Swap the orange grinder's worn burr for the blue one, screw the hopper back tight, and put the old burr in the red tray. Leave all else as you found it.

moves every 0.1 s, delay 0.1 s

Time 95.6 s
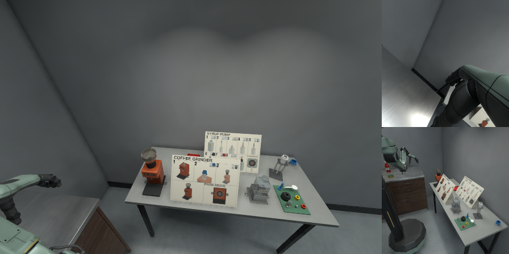C534 R353634320500600500499500600115t519487648i527625649m505626650r484626645e422629268 E500534

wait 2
Ri501500500m501500500r500488501
Ri502500500m502500500r500451492
Ri503500500m502500500r502430465
Rm502500500r503441438
Rr504473445
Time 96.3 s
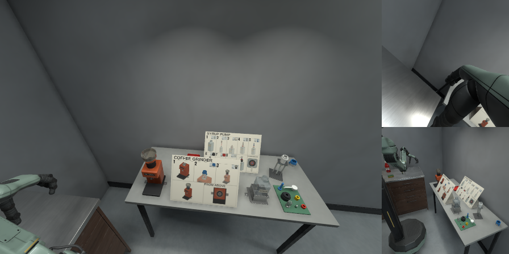C534 R353634320500600500499500600115t519487648i530625649m507626650r484562624e422629268 E500534

hold
Rr500500491
hold
R500497500
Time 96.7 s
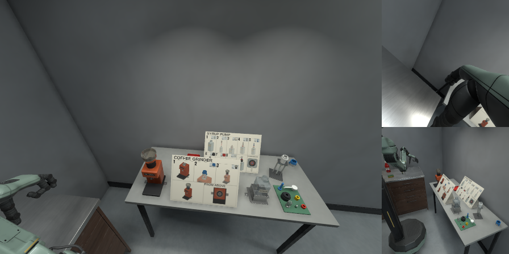C534 R353634320500600500499500600115t519487647i530625649m508626650r487548580e422629268 E500534

R500491500e500491500
R500484500e501483500
R501477500e500478500
R501474500e498477501
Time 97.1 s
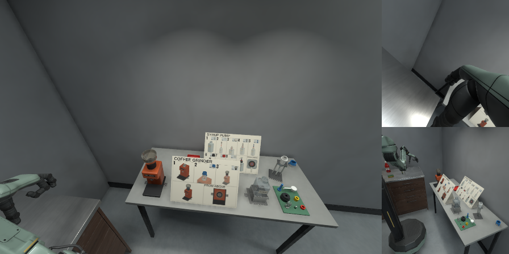C534 R353634320500600500499500600115t519487647i530625649m508626650r487548580e422628268 E500534

R500476500e499479500
R500480500e500480500
R500480500e500480500
R500480500e500480500
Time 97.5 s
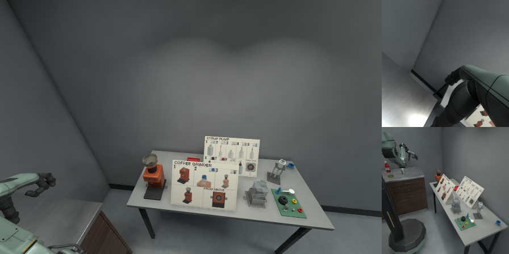C534 R353632320500600500499500600115t519487647i530625649m508626650r487548580e421627268 E500534

R500482500e501481500
R500487500e503484499
R501494500
hold
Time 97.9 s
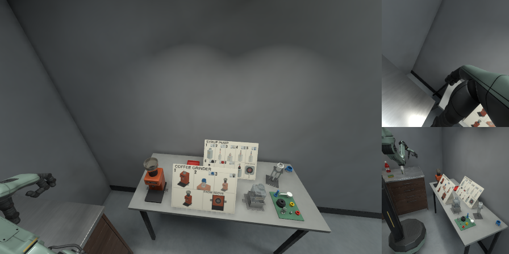C534 R352634320500600500499500600115t519487647i530625649m508626650r487548580e422629268 E500534

hold
hold
hold
hold
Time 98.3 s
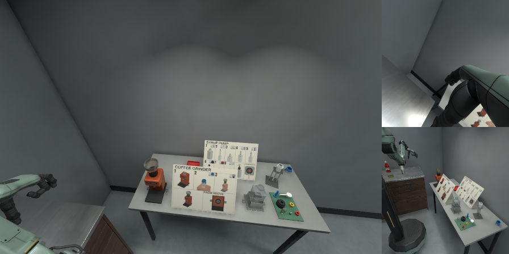C534 R353634320500600500499500600115t519487647i530625649m508626650r487548580e422629268 E500534

B500500498
R500500500 B501500493
B501500488
B502500483
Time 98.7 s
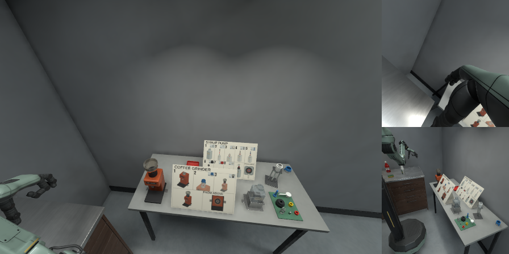C534 R353634320500600500499500600115t519487647i530625649m508626650r487548580e422629269 E500534

B503500478
R501500501 B503500474
B503500470
B504500465
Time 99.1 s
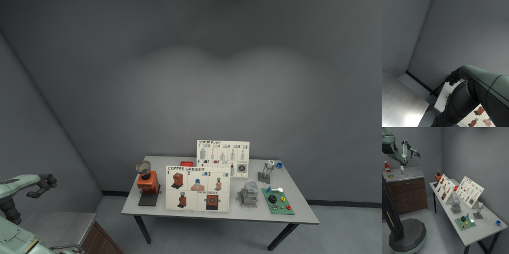C534 R353634320500600500499500600115t519487647i530625649m508626650r487548580e422629269 E500534

B504500461
R501499501 B504500457
B505500453
B506500450
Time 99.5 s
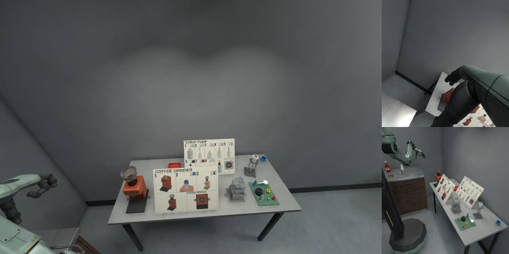C534 R353634320500600500499500600115t519487647i530625649m508626650r487548580e423629270 E500534

B506500447
R501500501 B506500444
B506500441
B507500438
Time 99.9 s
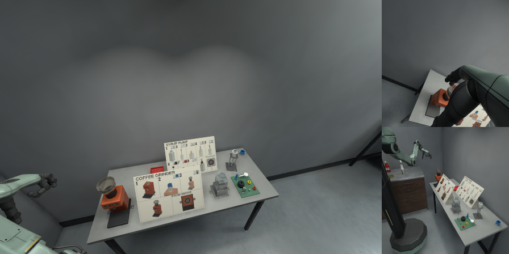C534 R353634320500600500499500600115t519487647i530625649m508626650r487548580e423629270 E500534

B507500437
B507500435
B508499433
B508499431
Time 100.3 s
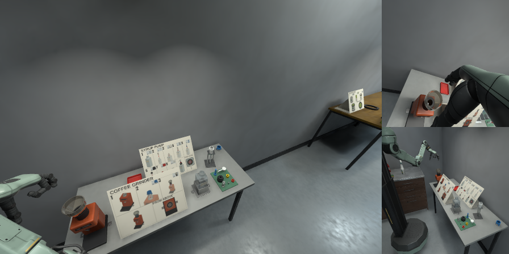C534 R353634320500600500499500600115t519487647i530625649m508626650r487548580e423629271 E500534

B507499431
B507499431
B508499431
B508499432
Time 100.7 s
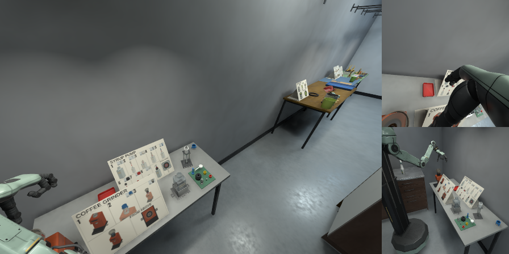C534 R353634320500600500499500600115t519487647i530625649m508626650r487548580e423629271 E500534

B508499431
B508499432
B507500434
B507500436
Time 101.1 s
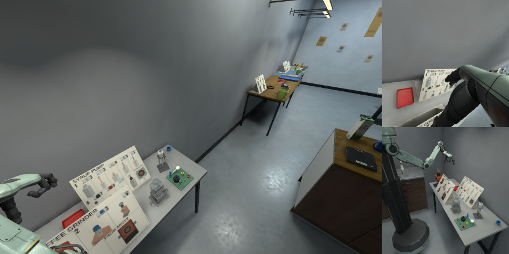C535 R353634320500600500499500600115t519487647i530625649m508626650r487548580e423629270 E500534

B507499436
B507499438
B506500442
B506500445
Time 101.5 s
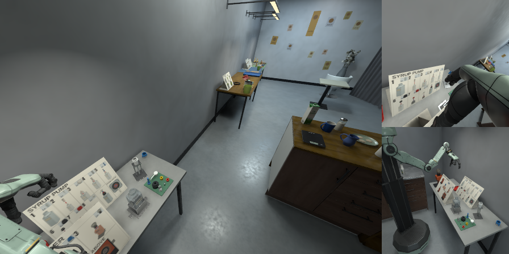C534 R353634320500600500499500600115t519487647i530625649m508626650r487548580e423629270 E500534

B506500447
B505500450
B505500454
B505500457
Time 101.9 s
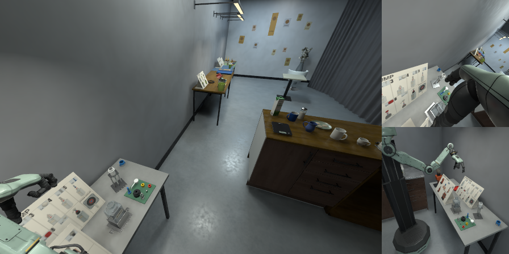C534 R353634320500600500499500600115t519487647i530625649m508626650r487548580e423629270 E500534

B504500461
R500500499 B504500465
B503500470
B503500475
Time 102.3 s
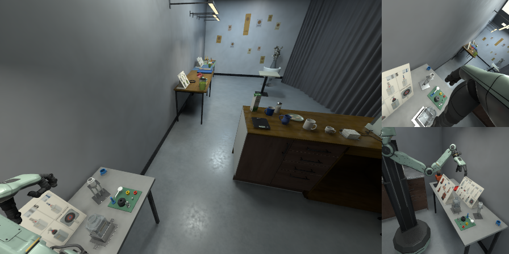C534 R353634320500600500499500600115t519487647i530625649m508626650r487548580e422629269 E500534

B502500479
R499500499 B502500483
B501500488
B501500494
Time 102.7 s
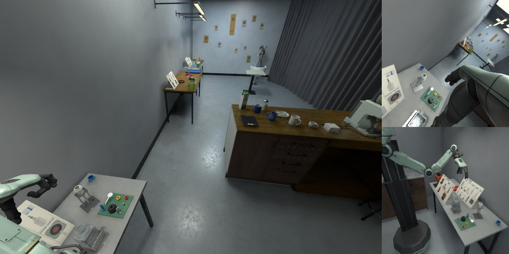C534 R353634320500600500499500600115t519487647i530625649m508626650r487548580e422629268 E500534

hold
hold
hold
B501500502
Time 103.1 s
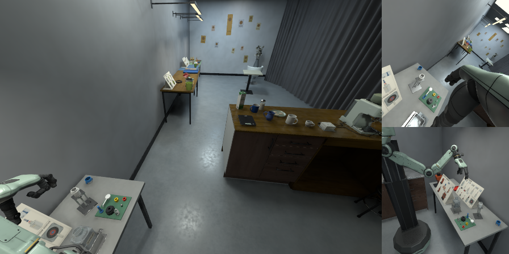C534 R353634320500600500499500600115t519487647i530625649m508626650r487548580e422629268 E500534

B503500505
B505500511
B507500517
B510500522
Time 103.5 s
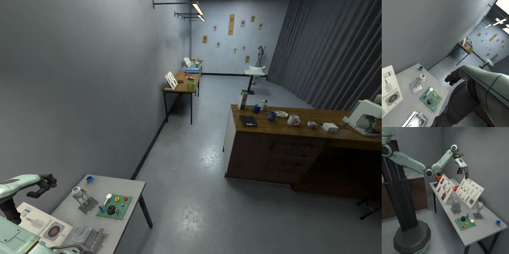C534 R353634320500600500499500600115t519487647i530625649m508626650r487548580e421629268 E500534

R499500499 B512500526
B515500531
B517501536
B519501540
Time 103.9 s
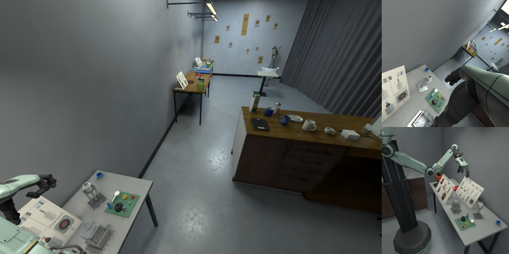C534 R352634319500600500499500600115t519487647i530625649m508626650r487548580e421629268 E500534

B520501543
B522501547
B524501551
B526501554
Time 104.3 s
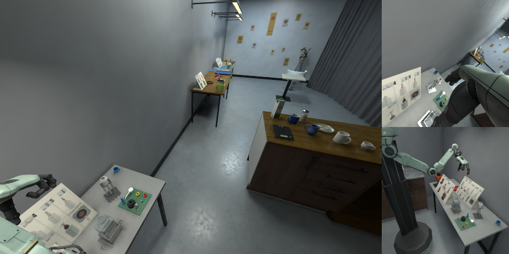C534 R352634319500600500499500600115t519487647i530625649m508626650r487548580e421629268 E500534

R500500500 B527501557
B529502560
B530502563
B530502564
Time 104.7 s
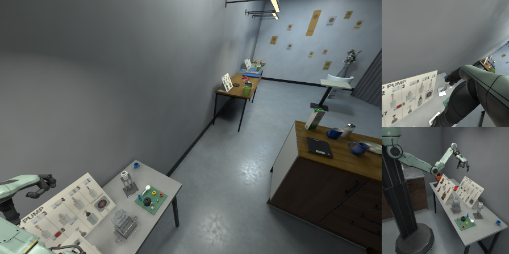C534 R352634319500600500499500600115t519487647i530625649m508626650r487548580e420629267 E500534

B531502565
B532502566
R500500500 B532502568
B532502569
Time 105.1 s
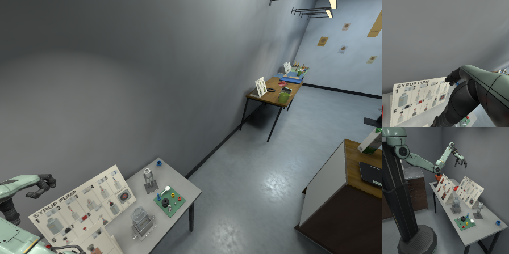C534 R352634319500600500499500600115t519487647i530625649m508626650r487548580e420629267 E500534

B533502569
B533502568
B532502568
R500500500 B531502567
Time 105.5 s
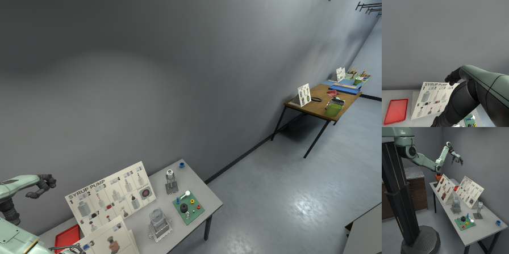C534 R352634319500600500499500600115t519487647i530625649m508626650r487548580e420629267 E500534

B531502566
B530502563
B529502561
B528502559
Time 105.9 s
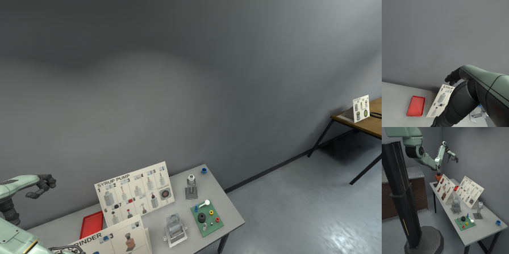C534 R352634319500600500499500600115t519487647i530625649m508626650r487548580e420629267 E500534

B527502556
B525502552
B524502548
R501500500 B522501545
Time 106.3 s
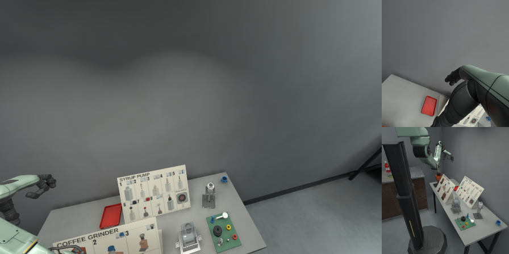C535 R352634319500600500499500600115t519487647i530625649m508626650r487548580e421629267 E500534

B520501541
B518501538
B516501534
B513501529
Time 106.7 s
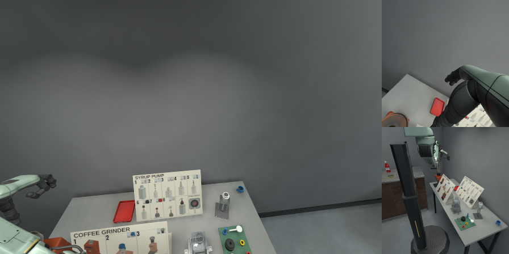C535 R352634319500600500499500600115t519487647i530625649m508626650r487548580e421629267 E500534

B511501524
R501499500 B509501519
B507501515
R501500501 B504501510
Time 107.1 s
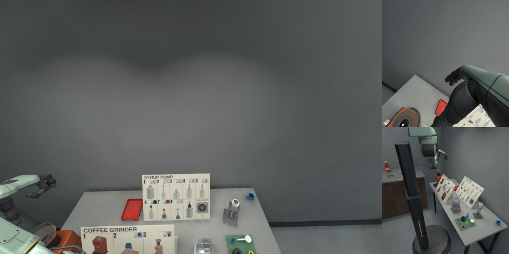C534 R353634319500600500499500600115t519487647i530625649m508626650r487548580e422629268 E500534

hold
hold
hold
B500500500 E503505
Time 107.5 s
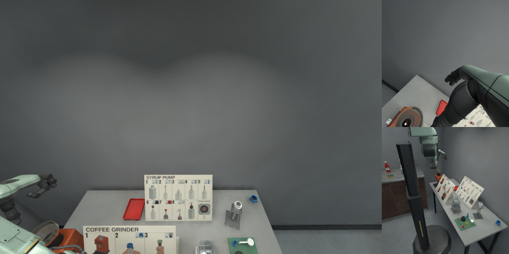C534 R353634320500600500499500600115t519487647i530625649m508626650r487548580e422629268 E500534

E513526
E528554
E539577
E541580
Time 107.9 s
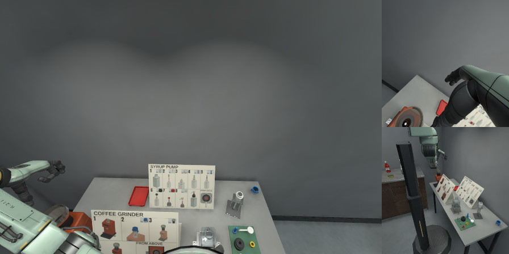C542 R359631331500600500506500600115t519487647i530625649m508626650r487548580e425626274 E504542

E531561
hold
hold
hold
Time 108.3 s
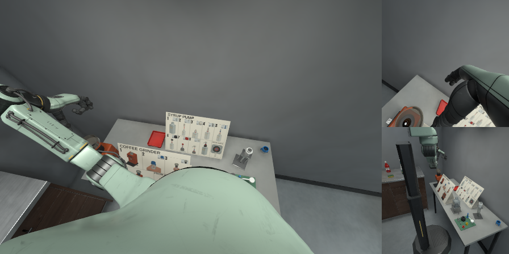C557 R374626352500600500519500598115t519487647i530625649m508626650r487548580e431622287 E511557

hold
hold
hold
R500500500500499500500
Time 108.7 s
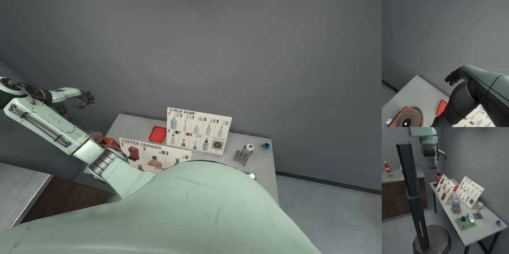C557 R374626352500600500520500598115t519487647i530625649m508626650r487548580e431622288 E512557

R500500500500495500500
R500501499500492500500
R498507497500496500500
R495515494500503500500
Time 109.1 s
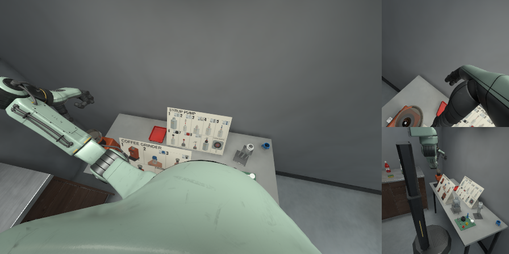C557 R374627352500600500512500599115t519487647i530625649m508626650r487548580e432623287 E512557

R491525489500510500500
R488533485500514500500
R487537484500513500500
R487536484500509500500
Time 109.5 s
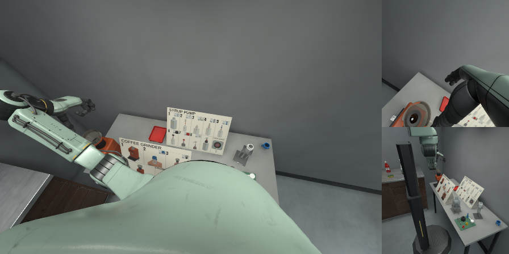C557 R370639347500600500528500596115t519487647i530625649m508626650r487548580e431625282 E512557

R489532487500507500500
R491525489500505501500
R496513494500503501500
R499504498
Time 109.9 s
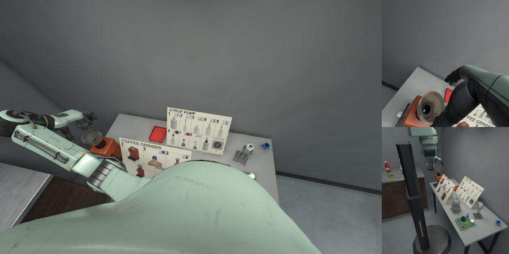C557 R365652341500600500537500593115t519487647i530625649m508626650r487548580e431626278 E512557

hold
hold
R501505500500503500500t500502501i500496501m500498500
R500511500500507500500t500505501m500495500
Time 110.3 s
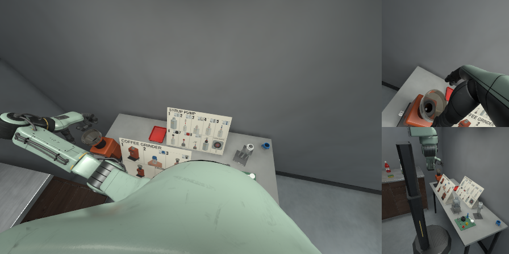C557 R365653341500600500538500592115t519487647i530625649m508626650r487548580e430626279 E512557

R499514501500510500500t500509502i500494501r500500499
R500515501500511500500t500501501i500499500m500499500r499500500
R500514500500510500500t500501500i500499500m500499500r499500500
R500514500500509500500t500509502i500495501m500493500r500500498
